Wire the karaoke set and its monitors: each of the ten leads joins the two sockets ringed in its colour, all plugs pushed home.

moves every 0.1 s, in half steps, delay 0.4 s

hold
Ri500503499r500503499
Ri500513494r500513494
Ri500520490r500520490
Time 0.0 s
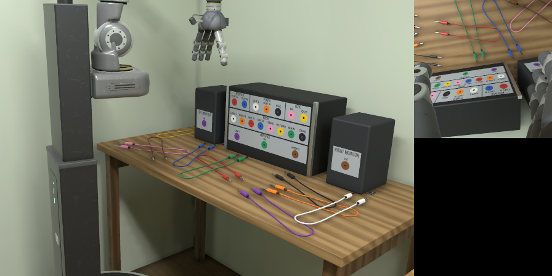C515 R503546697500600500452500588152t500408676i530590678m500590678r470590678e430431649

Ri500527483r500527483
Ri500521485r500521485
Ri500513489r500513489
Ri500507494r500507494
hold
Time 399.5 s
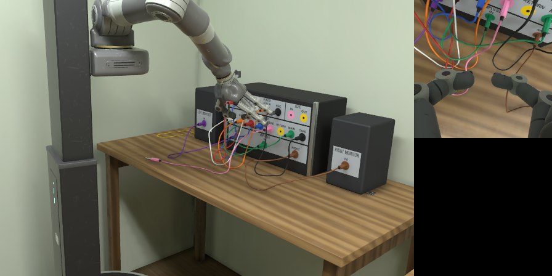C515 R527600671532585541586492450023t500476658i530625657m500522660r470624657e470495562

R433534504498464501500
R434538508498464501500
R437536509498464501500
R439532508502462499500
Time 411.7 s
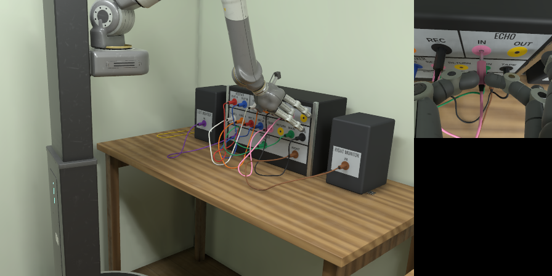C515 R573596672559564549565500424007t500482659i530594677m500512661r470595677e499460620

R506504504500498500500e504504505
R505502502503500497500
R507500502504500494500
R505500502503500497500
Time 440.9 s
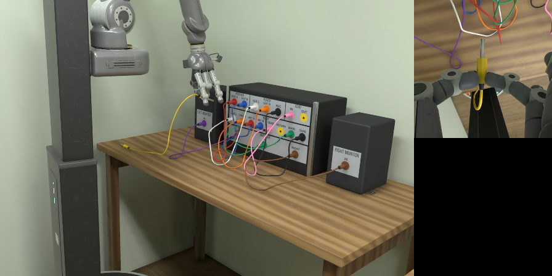C515 R497584694513599501542495409007t500483659i530597676m500512661r470593677e454425675

R578518452508492486500t500513492m500481488r500504499
R574528459509488484500t500512492m500482489r500502499
R573538466509486484500t500514491m500479487
R576548474511482485500t500516489m500476484
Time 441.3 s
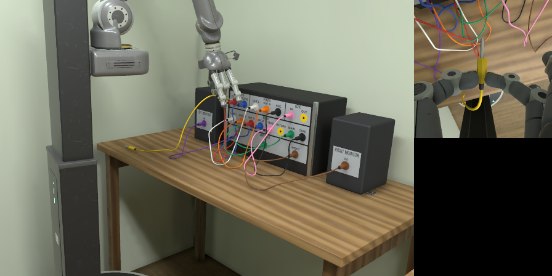C515 R515582680520598505538497408007t500482659i530595676m500512661r470591678e460424663

R578558481513478484500t500519487m500472480r500501500
R579566489513476484500t500521485m500469477
R575570502512478487500m500468476
R569570513509482490500
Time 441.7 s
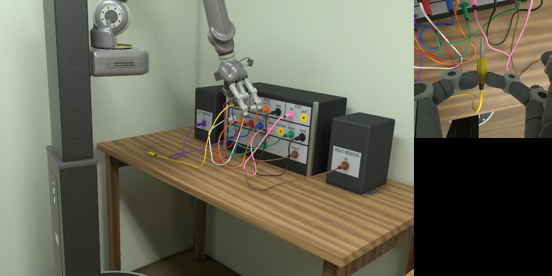C515 R534590671530594515549498413007t500482659i530594677m500512661r470593676e479433646

R555566516505488492500
R535560515504494494500
R515548511t500522485m500466474
R502526506
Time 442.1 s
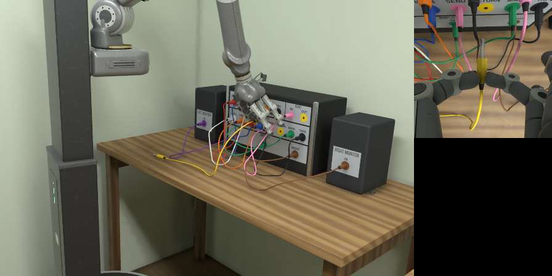C515 R550603670535590527561500421007t500482659i530594677m500512661r470595676e493447632

Rt500521486m500467475
Rt500519488i500498501m500471480r500497501
Rt500515491i500494502m500476485r500494502
Rt500512493i500495502m500481488
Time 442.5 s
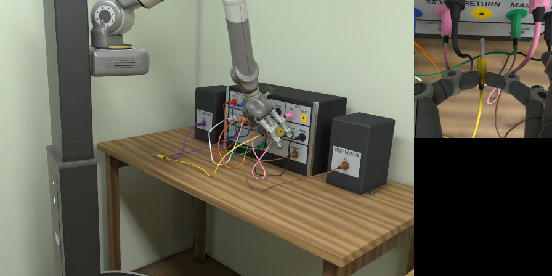C515 R557615672536588531564500424007t500482659i530594677m500512661r470595676e502462628

Ri500499500m500481489r500499500
R499500503i500503499r500502499
hold
Ri500503499r500503499
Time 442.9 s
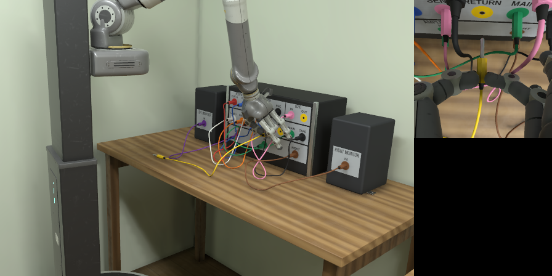C515 R556615672536588530564500423007t500482659i530590678m500512662r470591678e503462629

hold
hold
Ri500513493r500501500
Ri500519489
Ri500519489
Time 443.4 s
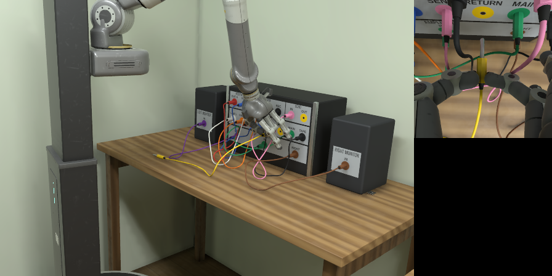C515 R556615673536588530564500423007t500482659i530593677m500512662r470593677e503462629

Ri500518488
Ri500514490
Ri500511491
hold
hold
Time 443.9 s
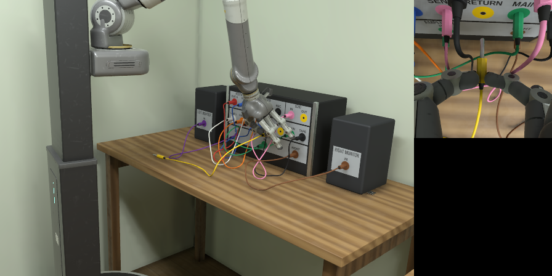C515 R556615673536588530564500423007t500482659i530612666m500512662r470594677e503462629

hold
R507502506
R514502514
R517500517
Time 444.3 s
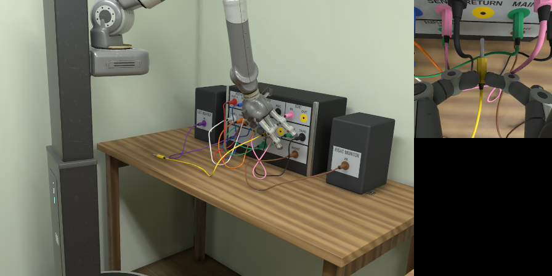C515 R556615673536588530564500423007t500482659i530625657m500512662r470594677e503462629

R518500515
R518500515
R518500515
R513500512
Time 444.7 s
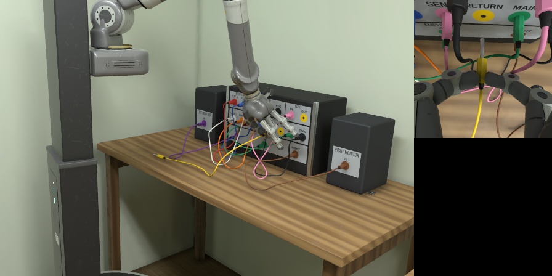C515 R558616675536588530564500423007t500482659i530626656m500512662r470594677e504463631

R510500509
R509498507501500497500
R509500507
R506500504500500500500
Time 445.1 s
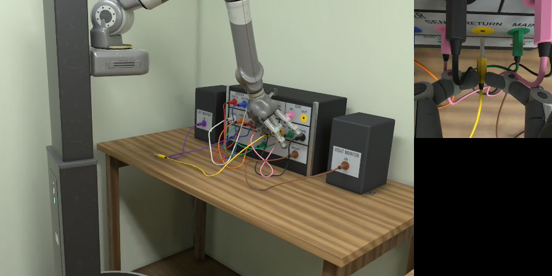C515 R562616678536588530564500423007t500482659i530626656m500512662r470594677e504464632

hold
hold
hold
hold
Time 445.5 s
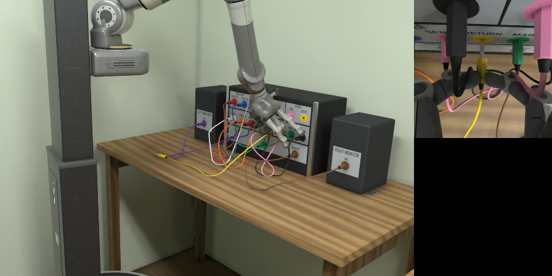C515 R564616679537588531564500423007t500482659i530626656m500512662r470594677e505465633

R503498503501500497500
R506498504504500494500
R504498505509500490500
R504498505512500487500e504514477
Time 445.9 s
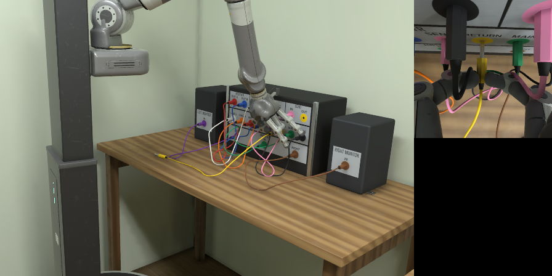C515 R564616680537588531564500423007t500482659i530626656m500512662r470594677e505465633

R507500508508498488500
R512502508504498492500
R510500509503500497500
hold
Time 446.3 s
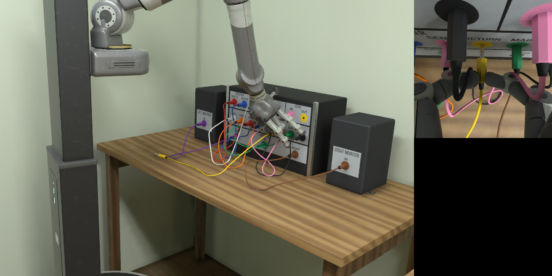C515 R565615680541584535564500423007t500482659i530626656m500512662r470594677e505466631

hold
hold
hold
hold
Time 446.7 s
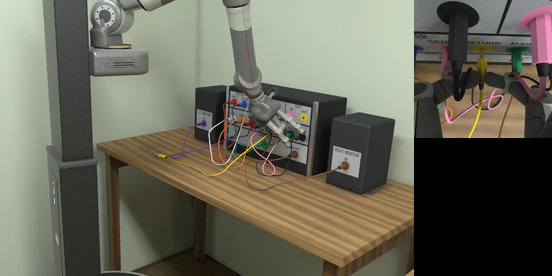C515 R566615681545581538564500423007t500482659i530626656m500512662r470594677e506468630

hold
hold
hold
Rt500500499i500499501m500502498r500524486
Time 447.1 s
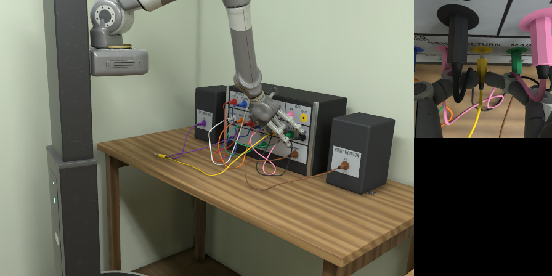C515 R566615682545581538564500423007t500482659i530626656m500512662r470594677e506469629

R503500503t500495499m500509497r500528482
Rt500494499m500510497r500528480
Rm500509499r500527475
Rt500496500m500506500r500522478
hold
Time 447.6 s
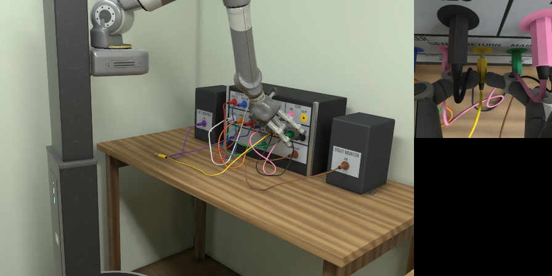C515 R566615682545581538564501423009t500482658i530625656m500514660r470610668e506469629

Rm500502501r500501499
Rm500501501r500492509
Rm500500501r500490510
Rt500501501m500499502r500492509
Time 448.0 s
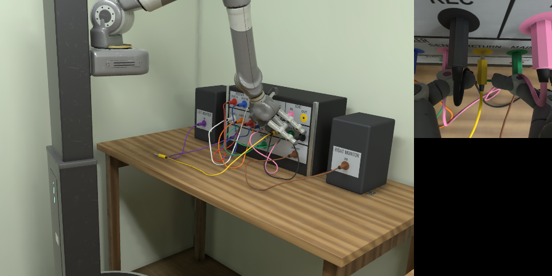C515 R567615682545581538564500423022t500477657i530625657m500522659r470635646e506469629

Rm500498502
Rm500498501
Rt500501500m500498500
R497500499
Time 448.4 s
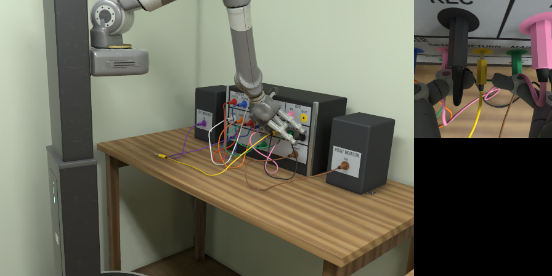C515 R567615682545581538564500423024t500476657i530625657m500523659r470627655e506469629

R494500496t500501501m500499500
R490494491497500499500m500499500
R486488486497500497500
R480492486491498493500t500501500
R477502483488496490500
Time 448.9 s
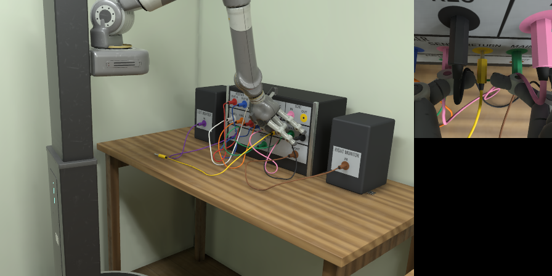C515 R566615682545581538564500423020t500477658i530625657m500520661r470625656e506469629

R482512487488498492500t500501499
R488518490493500494500
R493512494497500497500t500500499
hold
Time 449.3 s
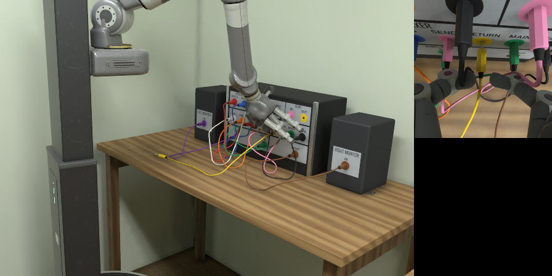C515 R562614678549581534565492425018t500478659i530625657m500519660r470625656e505464635

hold
Rt500504500m500495499
hold
Rt500504500m500495500
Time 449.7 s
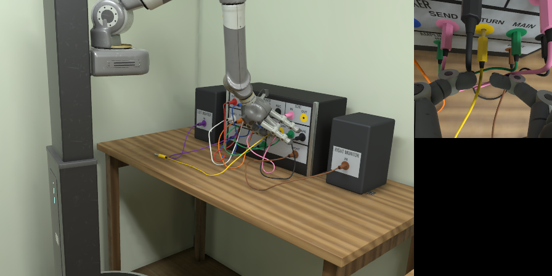C515 R561616676551580531565488425017t500479658i530625657m500519660r470625657e506465638

Rt500504500m500495500
Rm500495500
Rt500504500m500495500
Rt500504500m500495500
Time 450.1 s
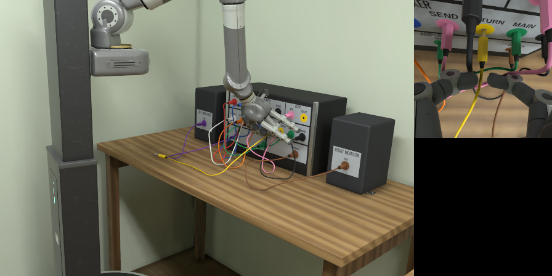C515 R560616677551580531565488425010t500482658i530625657m500515660r470625657e505465639

Rt500504500m500495500
R501500502t500504500m500495500
R507500506t500505500m500495500
R513500512t500501499m500498499
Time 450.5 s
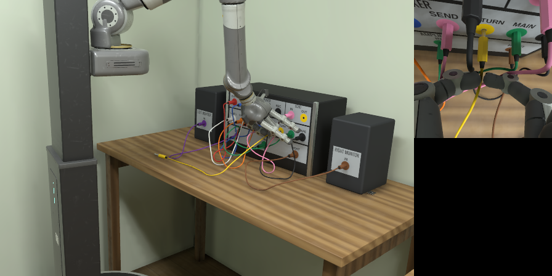C515 R560616677551580531565488425001t500485658i530625657m500510660r470625657e505465639

R519500516t500509494i500496503m500486491r500496503
R525498521t500516489i500493506m500475482r500493506
R528496524t500521485i500493506m500468474r500493506
R526498524i500492506r500492506
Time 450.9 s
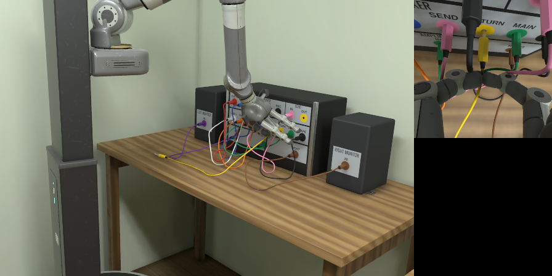C515 R561617677551581531565488425000t500487659i530625657m500508662r470625656e506465639

R520498518i500492506r500492506
Ri500492506r500492505
Ri500492505r500492505
Ri500492505r500492505
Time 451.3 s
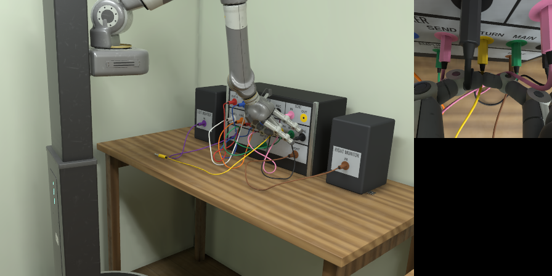C515 R564617680550581531565488425000t500489658i530617663m500507660r470617663e506466641

R518496515i500493504m500469475r500493504
R509498507t500513491i500502499m500478484r500501500
R500500500t500499497i500513491m500498495r500512492
R497500499t500489500i500516489m500512499r500516489
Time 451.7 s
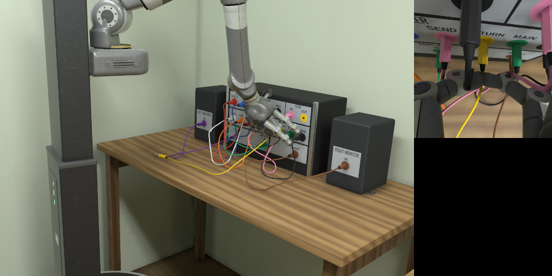C515 R564617680550581531565488425000t500489658i530608670m500507660r470608669e506467641

R497498499t500488500i500515488m500515500r500515489
R488492490t500487502i500509492m500516502r500510492
R474484478501500502500t500490501m500507501
R468478471499498503500t500493501m500501501e482472481
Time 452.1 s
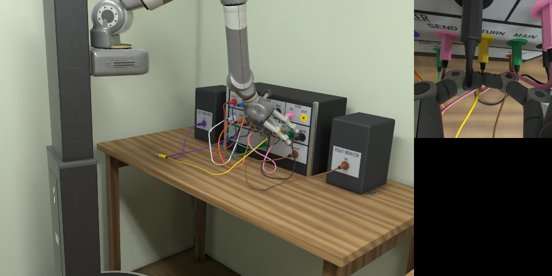C515 R563617679551580531565488425000t500487657i530612667m500508659r470612667e506466640

R465476470499498503500t500498500e479468478
R463472469500494504500t500502500e476466464
R457466465500490506500t500504500e472462453
R451462461498484507500e462458439
